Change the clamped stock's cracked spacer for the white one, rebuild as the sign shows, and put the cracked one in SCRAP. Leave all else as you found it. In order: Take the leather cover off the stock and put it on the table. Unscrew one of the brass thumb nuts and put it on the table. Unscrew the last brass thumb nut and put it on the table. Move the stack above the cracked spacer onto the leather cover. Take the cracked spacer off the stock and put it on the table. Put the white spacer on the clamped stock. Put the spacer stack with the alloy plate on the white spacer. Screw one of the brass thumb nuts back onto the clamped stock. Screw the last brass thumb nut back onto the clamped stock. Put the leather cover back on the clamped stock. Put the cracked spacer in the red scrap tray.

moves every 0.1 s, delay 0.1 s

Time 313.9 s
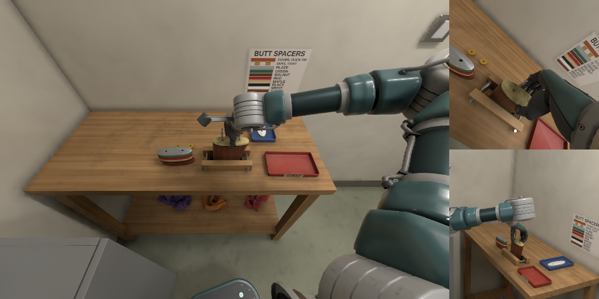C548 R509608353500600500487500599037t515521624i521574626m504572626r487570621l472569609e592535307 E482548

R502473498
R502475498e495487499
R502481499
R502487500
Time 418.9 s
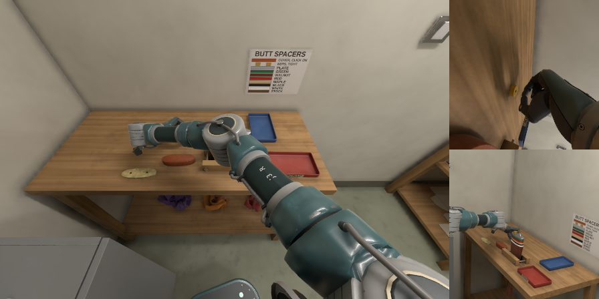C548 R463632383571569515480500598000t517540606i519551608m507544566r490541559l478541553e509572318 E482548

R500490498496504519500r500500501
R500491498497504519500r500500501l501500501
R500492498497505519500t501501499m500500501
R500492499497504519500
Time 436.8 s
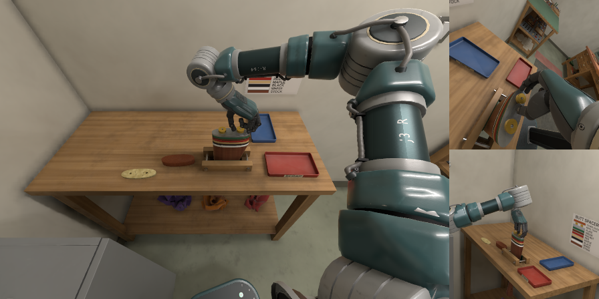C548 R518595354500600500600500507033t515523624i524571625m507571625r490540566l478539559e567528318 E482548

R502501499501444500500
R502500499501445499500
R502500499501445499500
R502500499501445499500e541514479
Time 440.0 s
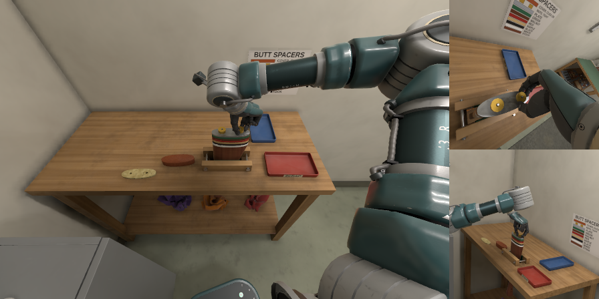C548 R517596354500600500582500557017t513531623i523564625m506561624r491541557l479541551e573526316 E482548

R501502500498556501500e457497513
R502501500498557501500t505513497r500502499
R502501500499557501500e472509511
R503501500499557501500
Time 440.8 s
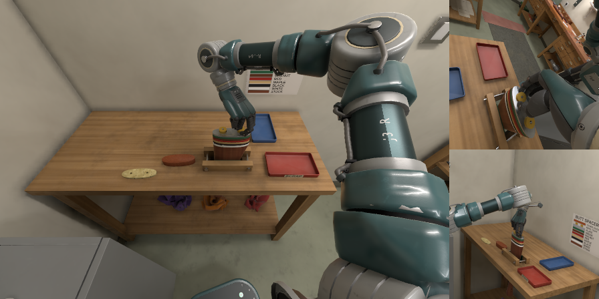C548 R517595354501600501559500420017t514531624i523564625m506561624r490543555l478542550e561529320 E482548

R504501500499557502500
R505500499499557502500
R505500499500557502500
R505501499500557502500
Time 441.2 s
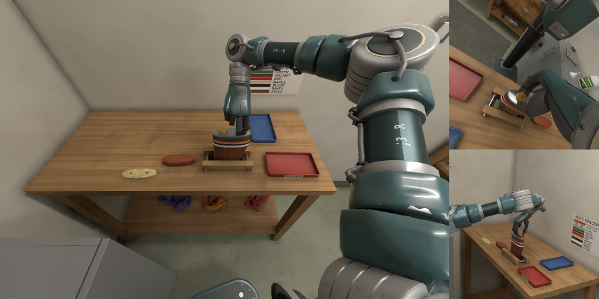C548 R517595354500600500482500402017t514531624i523564625m506561624r490543555l478542550e572532318 E482548

R505501499499556502500
R504501499499555502500
R504501498500553502500e535508478
R504501498500549502500e531513480
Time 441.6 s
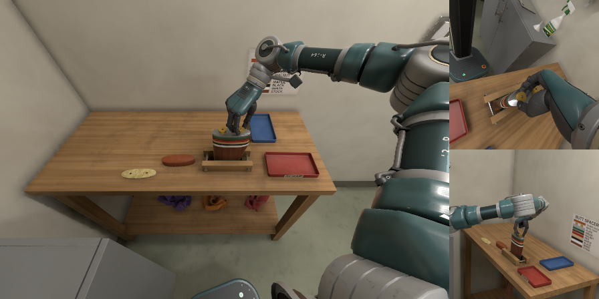C548 R517595354501600500416500446017t514532624i523565625m506562625r490543555l478542550e590533309 E482548

R503500498500543502500e523509483
R503500498500538502500t505511497i499492498m499493498e516506487
R502500498500533502500
R502500498500529501500t504510497i499493498m499494498
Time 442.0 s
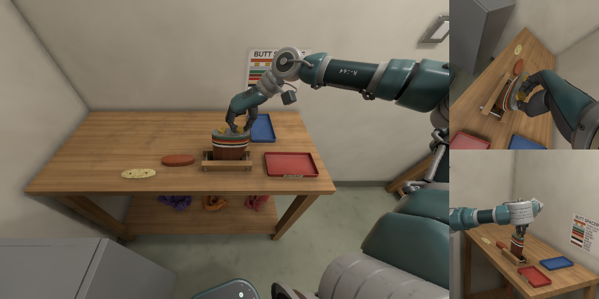C548 R517596354500600500400500507017t516533624i523566626m506563625r490543555l478542550e603537299 E482548

R501500498500520501500t501505499i500497499m500498499
R501500498500509501500t499500500i500501500m501501500
Rt499499500m501502500
R501499498t500499500i500502500m501502500
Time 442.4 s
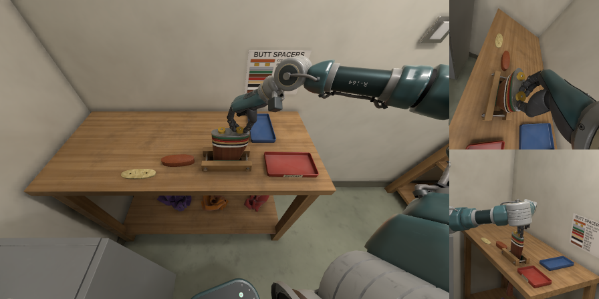C548 R517596354500600500407500536018t515531624i524567626m506563625r490543555l478542550e605537295 E482548

R501499498500492500500t501498500i500502500m500503500
R502500499501481499500t501497500i500504500m500504500
R502501500501472499500t500494500m500507500r500498504l500499503
R502501500500467499500i500502500
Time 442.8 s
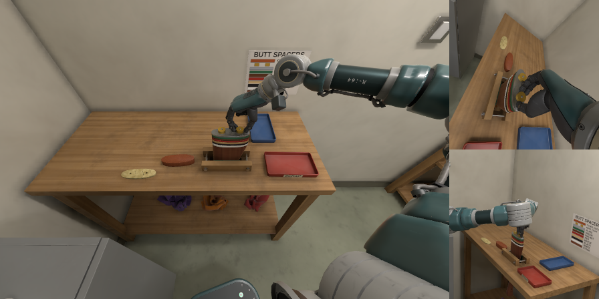C548 R517596354500600500403500524024t516529624i524569626m506566625r490543555l478542550e605537297 E482548

R501501499500462499500t499496500m500503500r500498507l501498506
R501500499500457500500r500500504l500499503
R501500499500452500500m500499500r500500503
R501501499500448499500t500499500r500500502l500500502
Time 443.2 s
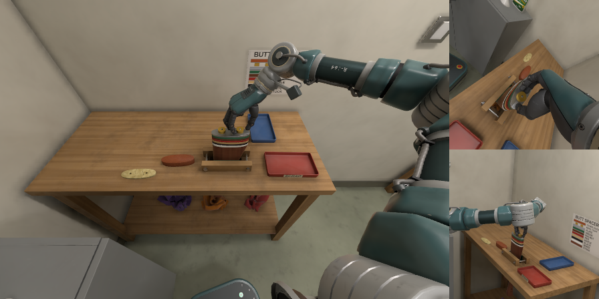C548 R517595354500600500405500469033t515524624i523571626m506572625r490541562l479540556e597540305 E482548

R501501498501446499500i500499500r500500502
R501500498501445499500r500500502
R501500498501444498500r500500502l500500502e447497524
R501501499501444498500
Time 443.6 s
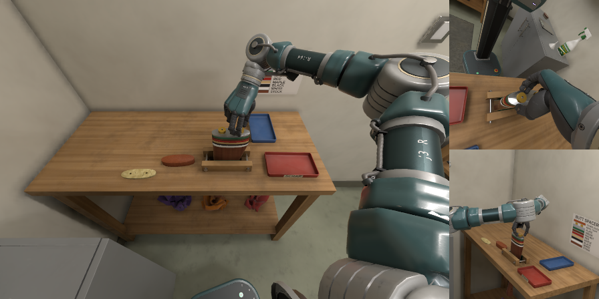C548 R517595353499600500454500411033t515523624i523571626m506571625r490541564l478540558e581540316 E482548

R502501499501444498500r500499501e453490514
R502501499501444499500l501500501e456479508
R502500499502444499500e464476503
R502500499502444499500e471478500
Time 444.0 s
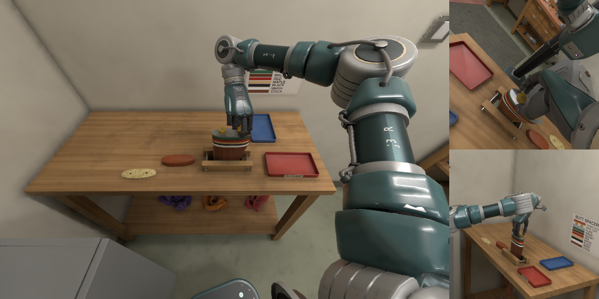C548 R517595353499600499534500406033t515523624i523570626m506571625r490540566l478539559e565535321 E482548

R502501499501444499500
R502500499501444499500
R502501499501444499500e500491496
R502501499501444499500
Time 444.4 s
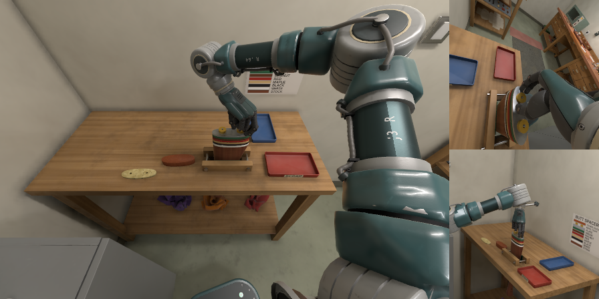C548 R517595354500600500592500461033t515523624i523570626m506571625r490540566l479539560e562527319 E482548

R501501498501444499500
R501501499501445500500
R501500499501445500500
R502500499501445499500
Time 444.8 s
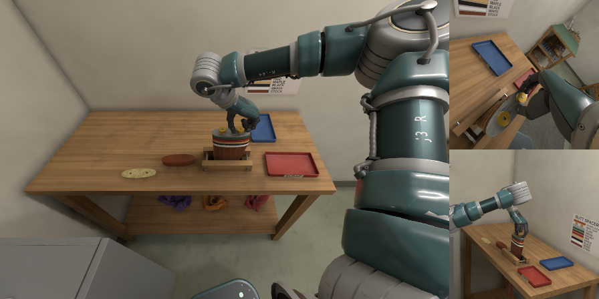C548 R517595354500600500591500541033t515523624i523570626m506571625r490540566l479539560e571523315 E482548

R502500499502445499500
R502501499501445500500
R502500499501446500500
R502500499501448500500e536520479
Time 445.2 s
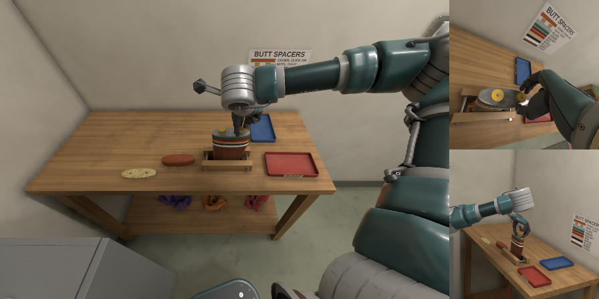C548 R517596354500600499523501597033t515523624i523570626m506571625r490540566l479539560e594530304 E482548

R502500499501452500500
R503501500502457500500
R503501501501462500500
R503501501500467500500i500498500m500499500
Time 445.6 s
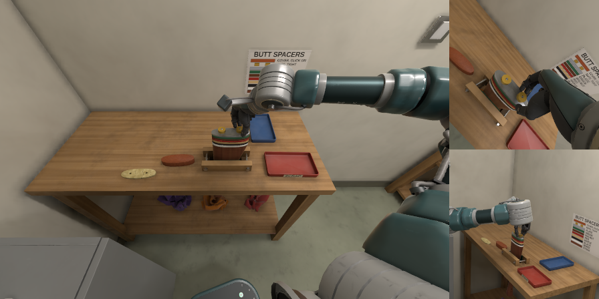C548 R516596353500600500462500593033t515523624i523570626m506571625r490540566l479539560e604537297 E482548

R502501501501471500500t500504500i500494500m500495500e501503500
R502501500501474500500i500494500m500495500
R502500500501483500500i500494500m500495500
R502500499500493500500t500503501m500496500
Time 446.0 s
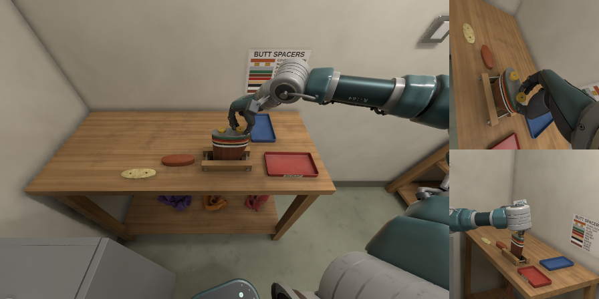C548 R516596354500600500423500564025t515526624i524565626m506566625r490540566l479539560e608540294 E482548

Rt500503500i500498499m500497500
R502501499t500504500
Rt500503499i500495499m500498499l500500499
R502501499500507501500t501507498i499492499m500496498r500500497l500500498
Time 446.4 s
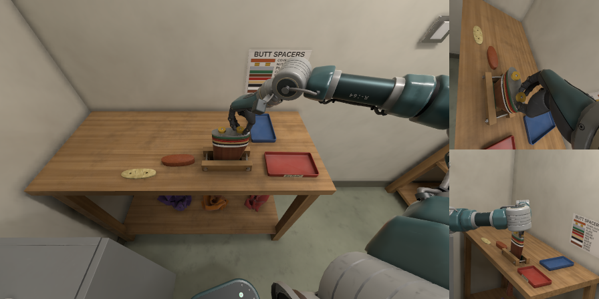C548 R517596354500600500422500562021t515528625i524564625m506564626r490540566l479539560e608541294 E482548

R501501498500517501500t501511497i499491498m500494498l500500497
R501501498499525500500t501511497r500500497
R501501498499529500500t502513496i498491497m499493497r500500497l501500498e486486512
R501502498499533500500i498491497r500500497l501501498
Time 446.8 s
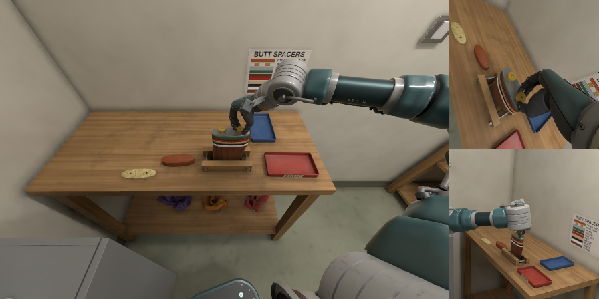C548 R517596354500600500446500584018t514529624i524562626m506563625r490540562l479540557e606538295 E482548

R501502498499538501500r500500497l501501498
R501502498499544501500m500493498r500500497l500500498e467479525
R500502498499549501500t503513497l500500498
R500502498499553500500r500501497l500500498
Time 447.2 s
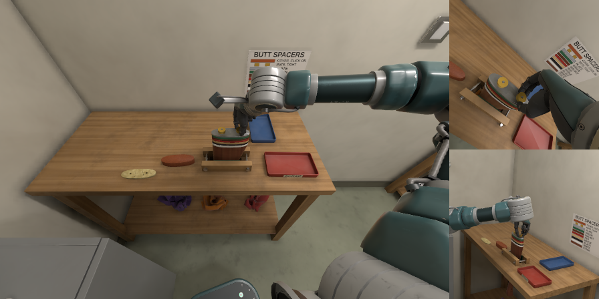C548 R517596354499600500496500600018t514529624i524562626m506562625r490540559l479540554e600533300 E482548

R501502498498555500500e443479531
R501502499498555501500l500501498
R501502499498556501500t503512497i499492498m500494498r499501499
R501502499498556501500i499493498m500495498
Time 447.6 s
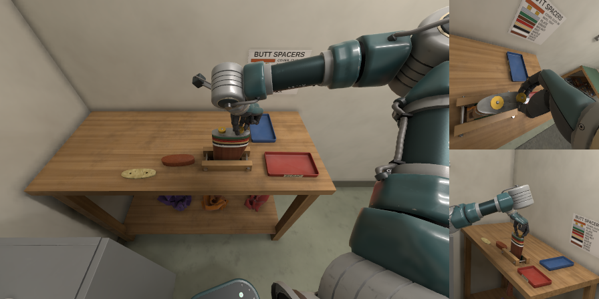C548 R517595354499600501569500572018t514529624i524561625m506562625r491541557l479541552e581525311 E482548

R501502499498556500500t504511497m500496498r499502499l500501499e453502519
R501502498498556500500t504510498i499495499m500496499
R501502498498557501500t504509498m500497499e463504512
R501502499498557501500t503509498m500496499e469503509
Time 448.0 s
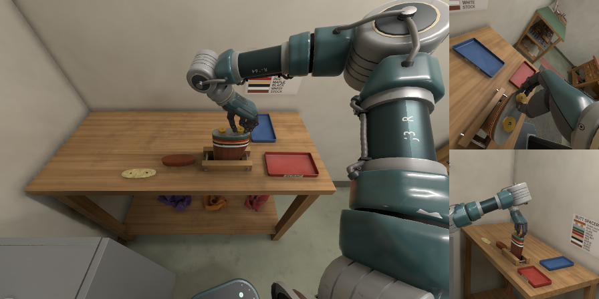C548 R517595354500600501599500489018t515528624i524561626m506562625r490543556l478542551e563525318 E482548

R501501499499556501500t502508498i499496499m500497499
R501501499499556502500t502507498l500500501
R501501499499557502500t502505499i499497499m500498499r500500501l501499501e494513506
R501501499499557502500r500500502l501499502
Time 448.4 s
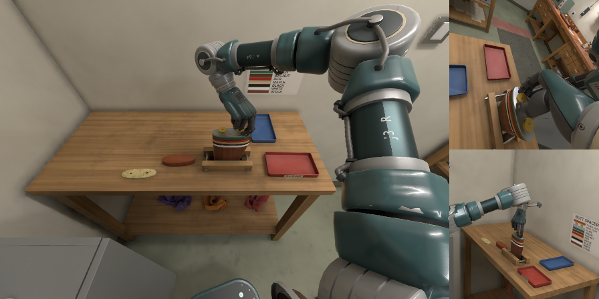C548 R517595354501600501559500420019t515528624i524561626m506563625r490543556l478542551e560528320 E482548

R501501499499557502500t502507499m500497499
R502501500499556502500t501509498i499495499m500495499
R502501500500556502500t501511497m500495498r500500499l500500499
R502501500500557502500t501509498
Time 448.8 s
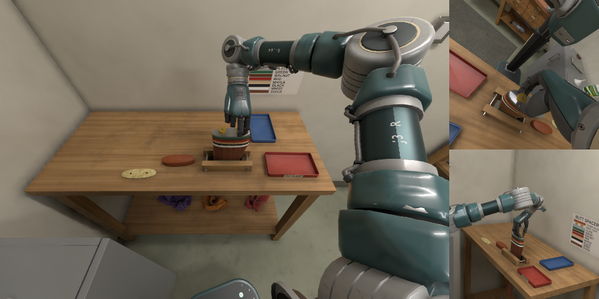C548 R517595354501600500492500400018t515529624i524561626m507564625r490543558l479541553e567530319 E482548

R502501500500557502500t502506499i499496499m499496499
R502501500500556502500t502505499i499497499e541513483
R502501501500555502500t502504499r500500501l501500501
R503501501500553503500t502503499m500497499e537512478
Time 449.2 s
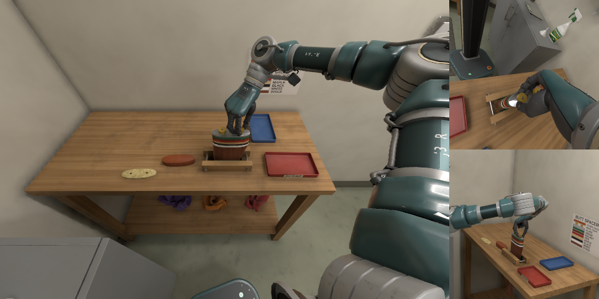C548 R517596353501600500422501437018t515529624i524561626m506564626r490542557l478541552e585533312 E482548

R503501501501550502500t501502500i500497499r500499502l501499502e532510478
R503501501501544502500r500499502l500499502e524509482
R502501501501538502500t500504499i499495498m500494498
R502501500501533502500m500495498
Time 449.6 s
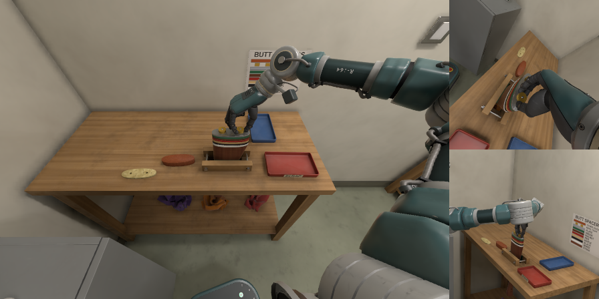C548 R516596354501600499400501507019t516530624i525562626m506564626r490541559l478540554e602537300 E482548

R502500500501529502500t500503499i499495499r500501499l500500499e506499493
R503500500500520501500t500501500i500498500m500498500r500500499l500500499
R503500500500509501500t500500501i500501500m500501500r500499500l501500500
Rt500499500i500501500m500501500r500500501l500500501
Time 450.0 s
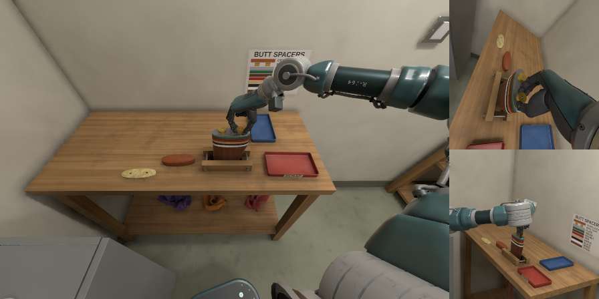C548 R516596354500600499407500536019t516529624i525562626m506565626r490542559l478540553e605537296 E482548

R503499500t500498500i500502500m500502500
R502499500501492500500t500497500i500502500m500502500
R502499500501481499500t500495500i500503500m500504500
R501501500500472499500t500495500i499507499m500505499r500500502l501500502
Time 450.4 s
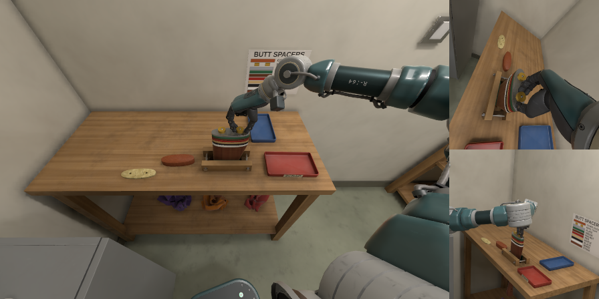C548 R517596354500600500403500524026t516526625i525567626m506568626r490542560l478540554e605538297 E482548

R501501500500468499500t499496500i498507499r500498503l501499503
R501500499500462500500i499504499m500501499r500499505l501499504
R501500498500457500500i499500500r500499503
R501501498501452499500i500498500r500500502
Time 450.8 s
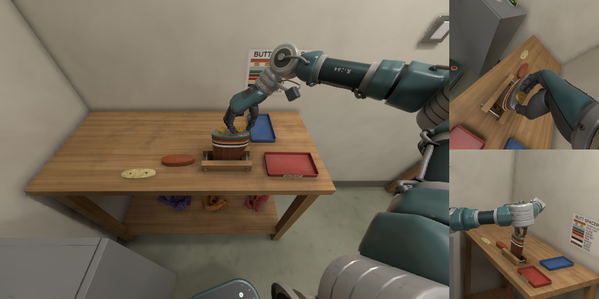C548 R517595354500600500403500477034t515523625i524573625m506571625r490540564l479539558e600539303 E482548

R501501499501448499500r500500502l500500501
R500500499500445499500
R500500498500444499500r500500501
R501501498501444499500e448497524
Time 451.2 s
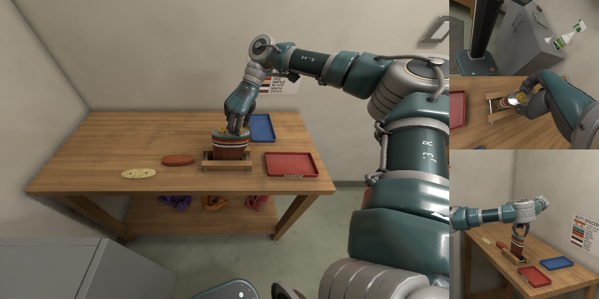C548 R516595354499600500446499416033t515522625i524571625m506571625r490540566l479539559e585541314 E482548

R502501498501445499500
R502500499502444498500e453489514
R502501499502444498500e456480508
R502500499502444498500e464477503
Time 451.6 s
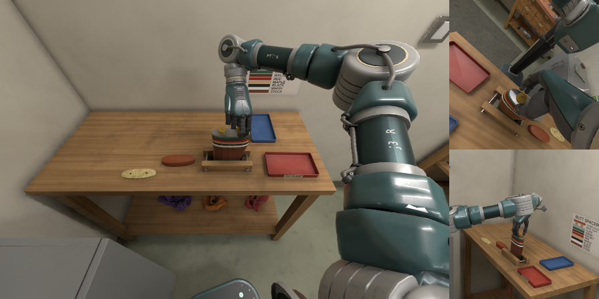C548 R517595353499600500525500403033t515522625i524571625m506571625r490540566l479539559e568538321 E482548

R502500499501444499500e471478500
R502501499501444499500
R502501499501444499500
R502501499501444499500e500490496
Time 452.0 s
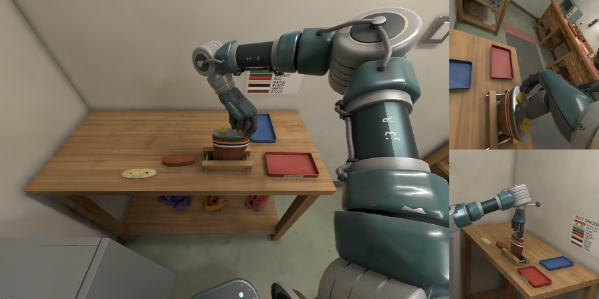C548 R517595354500600500588500452033t515522625i524571625m506571625r490540566l479539559e561528320 E482548

R502501499501444499500
R501501499501445499500
R501501499501445500500
R501501499501444500500
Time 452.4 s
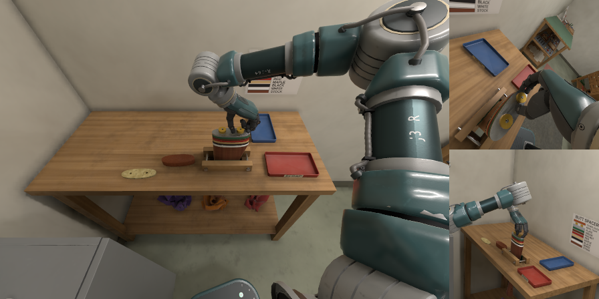C548 R517595354500600500595500531033t515522625i524571625m506571625r490540566l479539559e567524317 E482548

R501500499501444499500
R502500499501445499500
R502500499501445500500
R502500499501446500500
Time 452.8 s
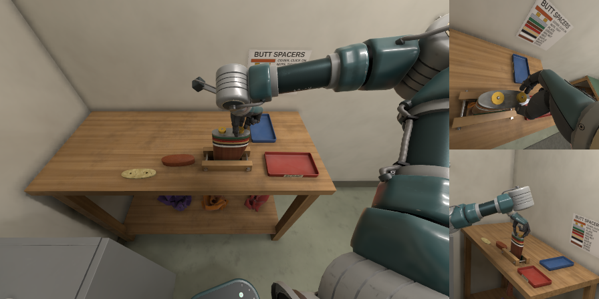C548 R517596354500600499532501595033t515522625i524571625m506571625r490540566l479539559e589528307 E482548

R503500499502448500500
R503501499502452500500e529517480
R503501500501457500500
R502500501501463500500
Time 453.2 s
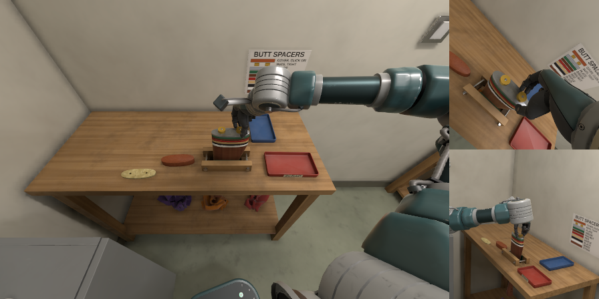C548 R516596353500600500462500592033t515523625i524571625m506571625r490540566l479539559e604536297 E482548

R502500501501468500500t500502500i500499500
R502500501501471500500t500506500i500495500m500496501
R503501500500474500500
R502501499500482500500t500505500i500495500m500495500
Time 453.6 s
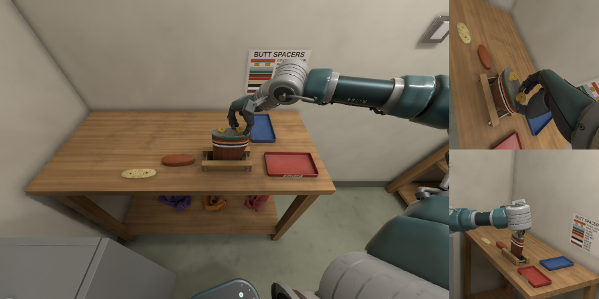C548 R516596354500600500426500567026t515527625i524567625m506568626r490540566l479539559e607540295 E482548

Rt500501500i500499500m500499500
Rt500505499i500498500m500497499r500500499
Rt500511497i499496499m500495498r500500497l500500498
Rt501514496i499494498m500494497l501500497
